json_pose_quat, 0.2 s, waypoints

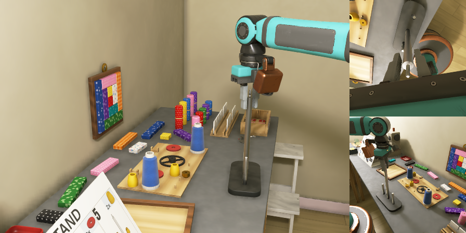R 460 -155 259, 0 0 -100, -57 -82 0, 27. Base. Camera 30 867 572, 54 -78 -31, -82 -57 0
{"arm": {"position": [0.460, -0.155, 0.259], "rotation": [0.000, -0.955, 0.298, 0.001], "gripper": 0.027}, "base": [0.000, 0.000, 0.000]}

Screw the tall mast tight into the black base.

{"arm": {"rotation": [0.000, -0.952, 0.306, 0.002], "gripper": 0.000}}
